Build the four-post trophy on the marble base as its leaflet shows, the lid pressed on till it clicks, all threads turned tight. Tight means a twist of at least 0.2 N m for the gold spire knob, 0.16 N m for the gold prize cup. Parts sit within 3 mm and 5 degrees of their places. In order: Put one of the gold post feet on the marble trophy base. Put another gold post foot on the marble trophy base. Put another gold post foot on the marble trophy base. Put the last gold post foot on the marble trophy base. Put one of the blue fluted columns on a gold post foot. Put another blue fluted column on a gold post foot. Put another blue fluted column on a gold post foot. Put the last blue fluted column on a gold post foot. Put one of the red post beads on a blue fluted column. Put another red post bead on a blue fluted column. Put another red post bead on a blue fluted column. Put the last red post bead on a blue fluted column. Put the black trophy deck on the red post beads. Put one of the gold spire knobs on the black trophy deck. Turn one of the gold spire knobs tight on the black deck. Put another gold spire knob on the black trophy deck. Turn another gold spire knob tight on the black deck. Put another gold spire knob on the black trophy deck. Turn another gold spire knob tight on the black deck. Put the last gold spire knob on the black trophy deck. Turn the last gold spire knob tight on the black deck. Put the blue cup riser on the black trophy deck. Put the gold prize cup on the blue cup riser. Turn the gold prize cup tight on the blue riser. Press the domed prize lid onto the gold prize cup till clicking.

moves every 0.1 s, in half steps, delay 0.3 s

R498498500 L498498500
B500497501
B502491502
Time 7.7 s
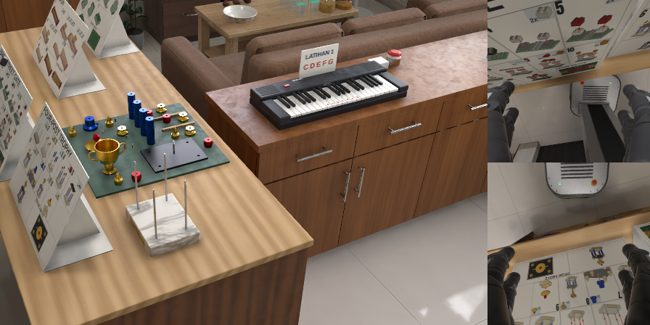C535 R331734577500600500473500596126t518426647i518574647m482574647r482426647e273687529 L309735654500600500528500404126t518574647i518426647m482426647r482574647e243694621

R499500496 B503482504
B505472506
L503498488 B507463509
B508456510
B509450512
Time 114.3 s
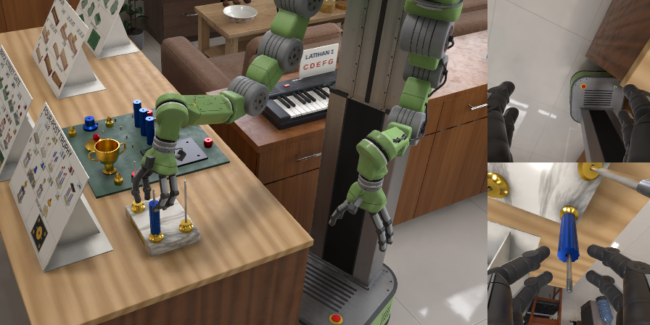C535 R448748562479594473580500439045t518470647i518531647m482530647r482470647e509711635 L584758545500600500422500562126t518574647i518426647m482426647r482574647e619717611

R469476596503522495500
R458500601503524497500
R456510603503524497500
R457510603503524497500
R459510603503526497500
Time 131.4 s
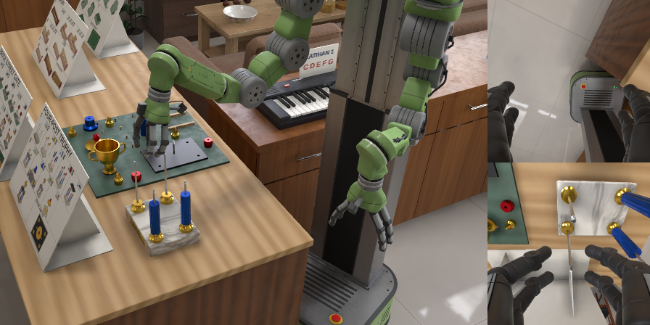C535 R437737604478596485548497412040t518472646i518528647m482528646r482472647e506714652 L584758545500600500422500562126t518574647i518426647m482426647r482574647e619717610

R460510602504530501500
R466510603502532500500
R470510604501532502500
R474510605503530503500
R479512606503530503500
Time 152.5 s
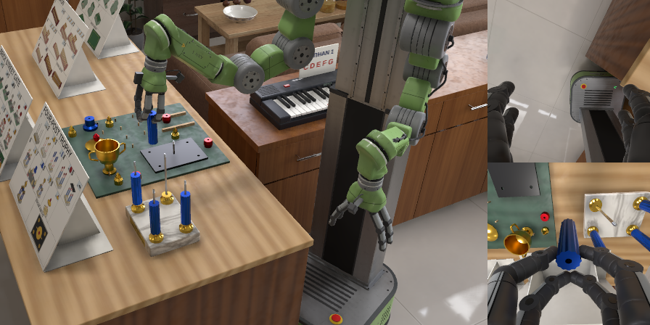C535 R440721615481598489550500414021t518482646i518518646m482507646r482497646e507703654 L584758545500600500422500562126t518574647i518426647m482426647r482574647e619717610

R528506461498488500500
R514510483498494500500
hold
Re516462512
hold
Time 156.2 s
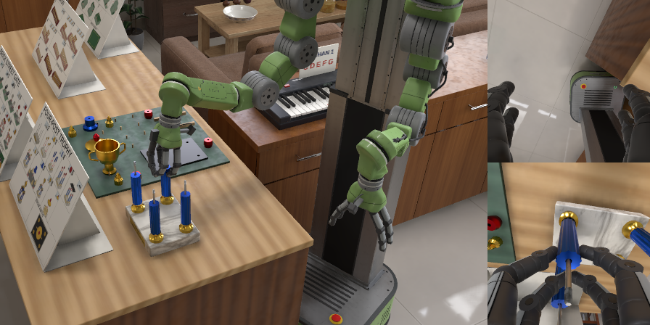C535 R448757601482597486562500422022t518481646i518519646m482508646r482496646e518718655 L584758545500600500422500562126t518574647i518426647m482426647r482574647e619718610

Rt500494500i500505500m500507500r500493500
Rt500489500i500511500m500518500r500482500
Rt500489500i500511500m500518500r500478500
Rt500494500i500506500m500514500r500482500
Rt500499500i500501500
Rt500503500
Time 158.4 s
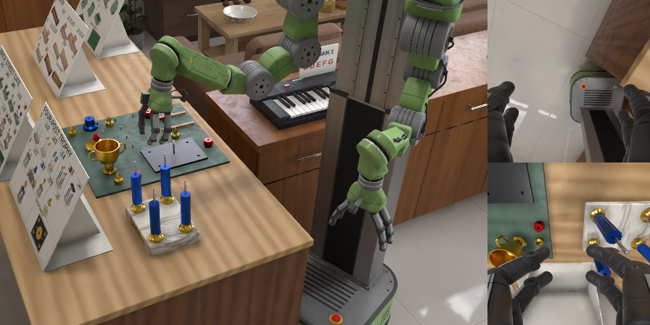C535 R438741626481598490546500411043t518470646i518529647m482530647r482470647e514713662 L584758545500600500422500562126t518574647i518426647m482426647r482574647e619718610

R472530600501520502500
R472530600501520502500
R476530603501522502500
R478528602501520502500
R480528602501520502500
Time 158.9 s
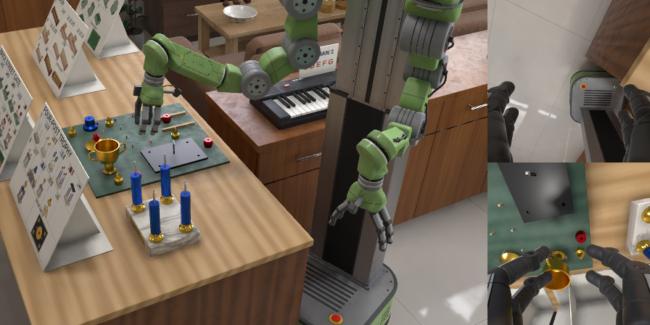C535 R430751653479598494529500404043t518470646i518529647m482530647r482470647e513717670 L584758545500600500422500562126t518574647i518426647m482426647r482574647e619718610

R482526603501520502500
R484528603501520502500
R486528604501522502500
R488528604500522502500
R488526604501520502500
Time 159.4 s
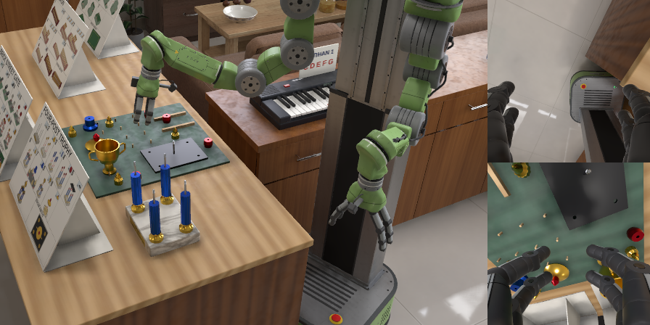C535 R423759682478597498510501401043t518470646i518529647m482530647r482470647e511719678 L584758545500600500422500562126t518574647i518426647m482426647r482574647e619718610

R488526604501520502500
R490526604501520502500
R492526605501520504500
R493526601501520504500
R495520583501516504500
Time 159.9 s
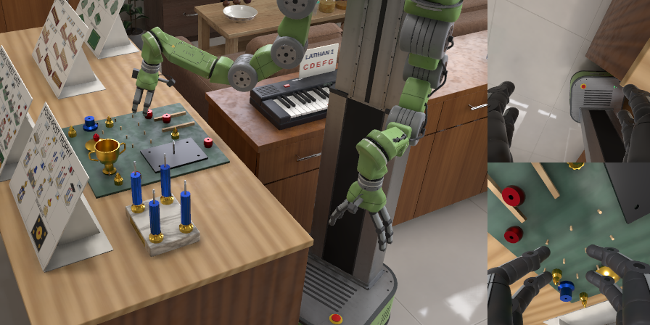C535 R419767711477597502491500400043t518470646i518529647m482530647r482470647e506719687 L583758545500600500422500562126t518574647i518426647m482426647r482574647e619718610

R497514559501512502500
R499506531
hold
hold
hold
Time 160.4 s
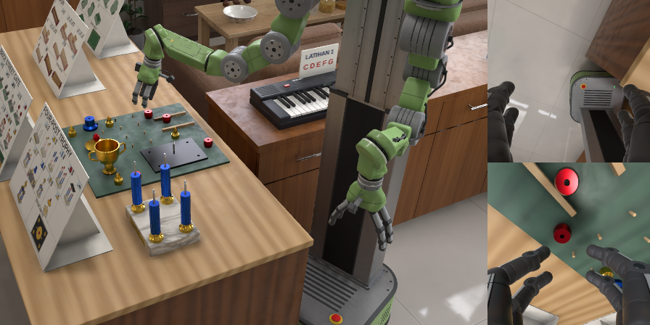C535 R417774733476597506476500403043t518470646i518529647m482530647r482470647e502716695 L583758546500600500422500562126t518574647i518426647m482426647r482574647e619718610

hold
hold
hold
hold
hold
R502520500
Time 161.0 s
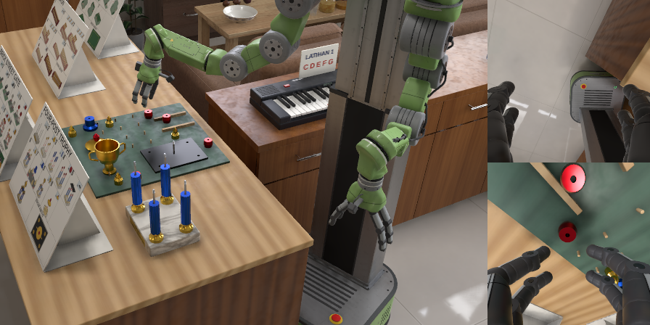C535 R417774733475597506476500403043t518470646i518529647m482530647r482470647e502716695 L583758546500600500422500562126t518574647i518426647m482426647r482574647e619718610

R502542500t500502500i500498500m500498500r500502500
R501548502t500503500i500494499m500494499r500506499
R502544500t500501500i500498500m500498500r500502500
R504536501t500503500i500494499m500494499r500506499
R502524500t500500501i500502500m500501500r500499500
R502512500
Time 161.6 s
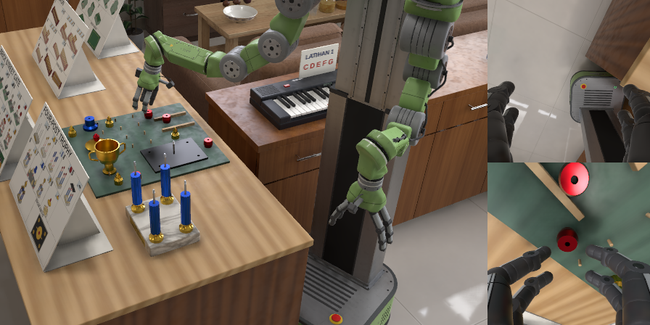C535 R417782733476597506476500403038t518473646i518526646m482527646r482473646e501717695 L583758546500600500422500562126t518574647i518426647m482426647r482574647e619718610

Rt500499500
hold
Rt500504499i500498500m500498500r500502500
Rt500505500i500496500m500496500r500504500
hold
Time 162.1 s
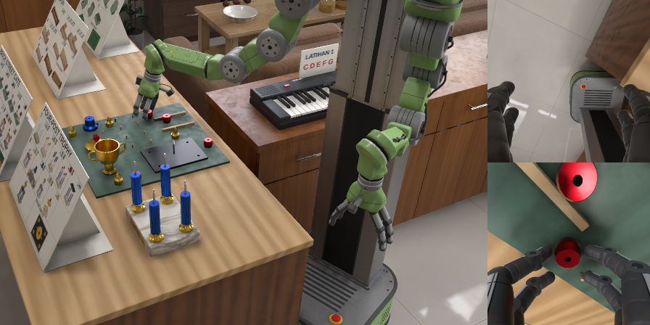C535 R417787733475597506476500403039t518473647i518527646m482527646r482473646e501718696 L584758545500600500422500562126t518574647i518426647m482426647r482574647e619718610

Rt500504500i500496500m500496500r500504500
Rt500505500i500496500m500496500r500504500
Rt500505500i500496500m500496500r500504500
Rt500499500i500501500m500496500r500504500
Rm500496500r500504500
Rt500499500m500496501r500504501
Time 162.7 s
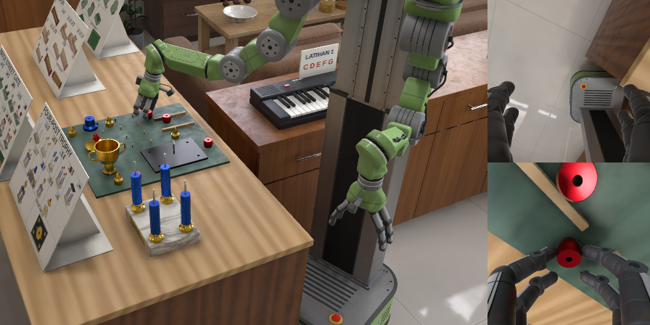C535 R417787733475597506476500403027t518480647i518523646m482521646r482479646e501718696 L583758546500600500422500562126t518574647i518426647m482426647r482574647e619718610

Rm500496500r500504500
Rm500495500r500504500
Rm500495500r500505500
Rm500495500r500505500
Rm500495500r500505500
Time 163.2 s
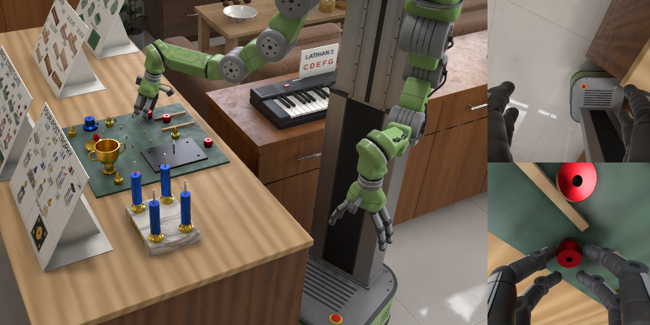C535 R417788733475597506476500403029t518479647i518524646m482516647r482484647e501718696 L583758546500600500422500562126t518574647i518426647m482426647r482574647e619718610

Rm500495500r500505500
Rm500495500r500505500
Rm500495500r500505500
Rt500505499i500495499m500496498r500504498
Rt500511496i500487496m500489494r500511494
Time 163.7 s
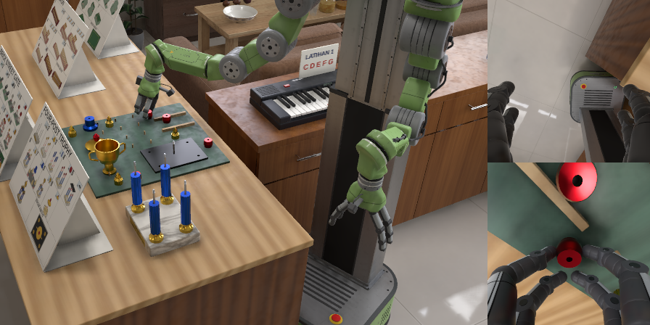C535 R417787733475597506476500403029t518479647i518524646m482509647r482491647e501718696 L583758546500600500422500562126t518574647i518426647m482426647r482574647e619718610

Rt500502500i500500501m500497500r500503500
Rt500505498i500494498m500492497r500508497
Rt500509496i500486495m500485493r500515493
Rt500514494i500479492m500479488r500521488
Rt500513495m500480489r500520489
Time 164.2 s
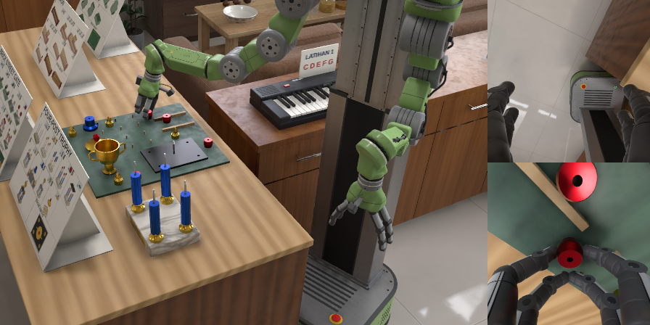C535 R417787733475597506476500403027t518481647i518523647m482506647r482493647e501718696 L583758546500600500422500562126t518574647i518426647m482426647r482574647e619718610

hold
hold
R502476500
R503454497
R503442480500494500500
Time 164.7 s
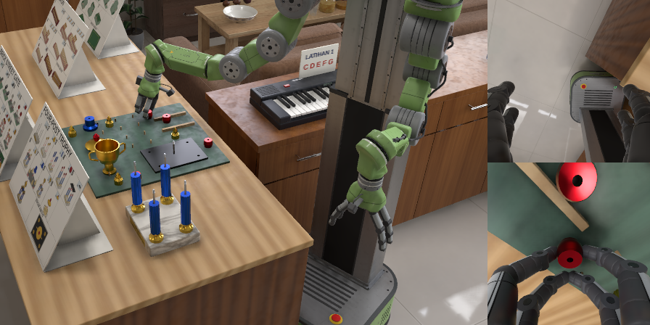C535 R417788733475597506476500403024t518482646i518522646m482505646r482495646e501718696 L583758546500600500422500562126t518574647i518426647m482426647r482574647e619718610

R502438457500488498500
R501442433500486498500
R500448414499484498500
R499452405499484498500
R500452403499484498500
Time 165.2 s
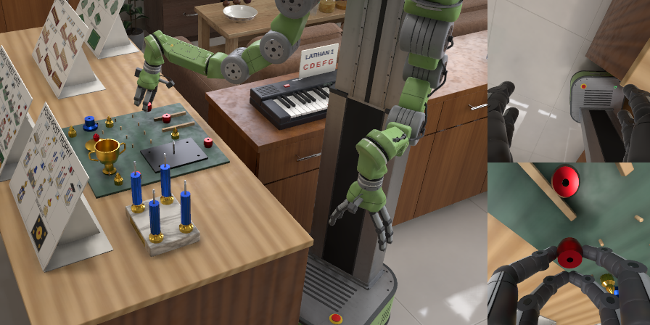C535 R417774727475597505482501402024t518482646i518521646m482505646r482495646e504718691 L584758546500600500422500562126t518574647i518426647m482426647r482574647e619718610

R502454402499484498500
R502454404499484498500
R504454404499484498500
R504454402499484498500
R507458399499484498500
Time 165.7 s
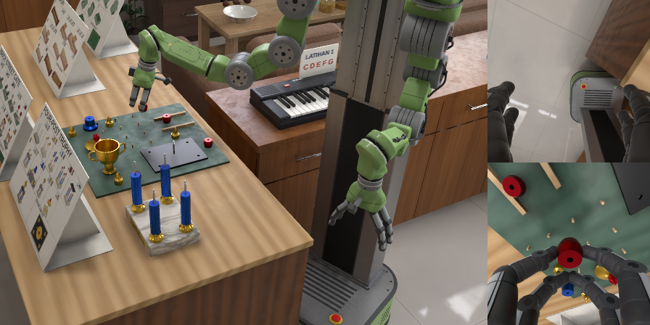C535 R417762700476597502496501400024t518482646i518521646m482505646r482495646e505718682 L583758545500600500422500562126t518574647i518426647m482426647r482574647e619718610

R507458399498484500500
R509462401498484500500
R511464402499484498500
R513464400499482498500
R515464401498482500500
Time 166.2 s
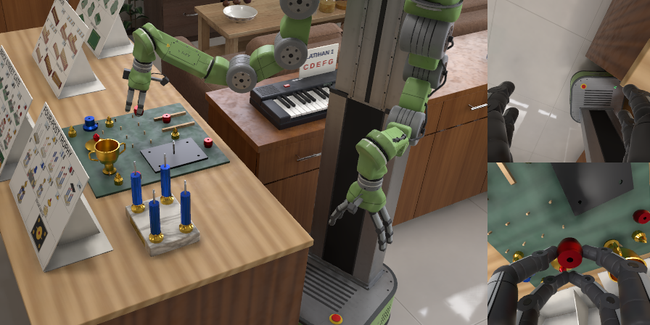C535 R418750673477597498511500401024t518482646i518521646m482505646r482495646e505715674 L583758545500600500422500562126t518574647i518426647m482426647r482574647e619718610

R517468401498482500500
R517468399498482500500
R519470400500484500500
R521474400498484500500
R521476400498482500500
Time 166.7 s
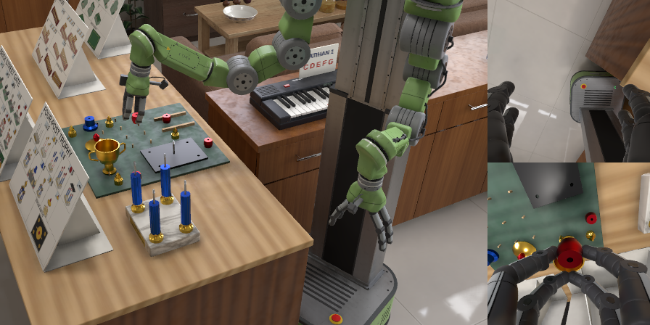C535 R421742646479597494528500404024t518482646i518521646m482505646r482495646e503711664 L583758545500600500422500562126t518574647i518426647m482426647r482574647e619718610

R523476401498482501500
R525478401498482501500
R528482400498482500500
R529484400498482501500
R531486401498482501500
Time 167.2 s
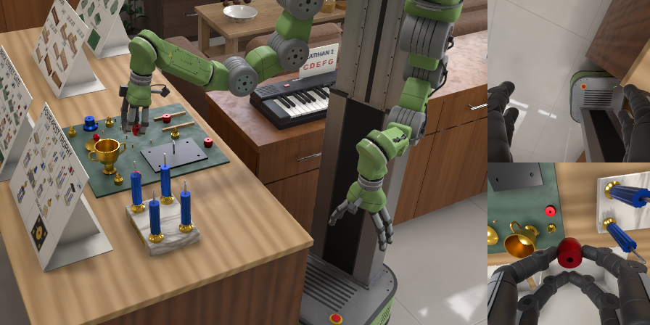C535 R427735617479597490543500410024t518482646i518521646m482505646r482495646e502707653 L584758545500600500422500562126t518574647i518426647m482426647r482574647e619718610

R533488401498482501500
R535488401498482501500
R535492401498482501500
R535494403498482501500
R535498403497482503500
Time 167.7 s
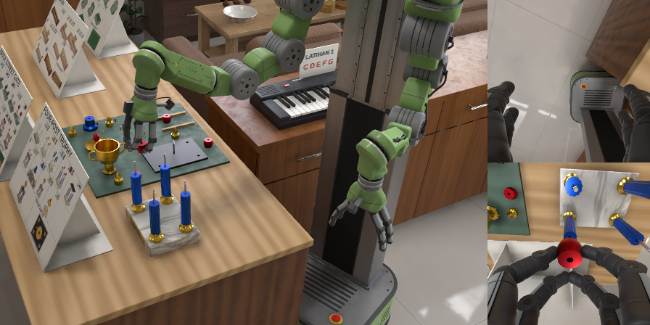C535 R435732589481597486557500418024t518482646i518521646m482505646r482495646e502703640 L584758545500600500422500562126t518574647i518426647m482426647r482574647e619718610

R534502407497482503500
R526516432498486501500
R517526461496492501500
R508520485
R502506499
